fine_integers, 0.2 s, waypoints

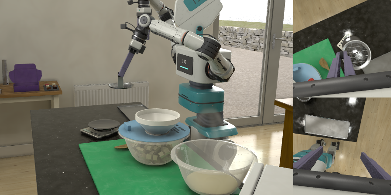R 300 -250 435, 0 0 -100, 0 -100 0, 128. L 553 206 306, 41 -13 -90, -29 -96 1, 11. Base. Camera 961 1747 590, -32 -92 -24, -95 32 1
30001,-24966,43497,-31405,7,-4,12800,55317,20597,30626,29630,-4381,6766,1072,0,0,0

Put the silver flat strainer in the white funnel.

30010,-24980,43499,-31407,5,0,12800,56400,25579,30627,30497,-485,6976,0,-2,-4,1
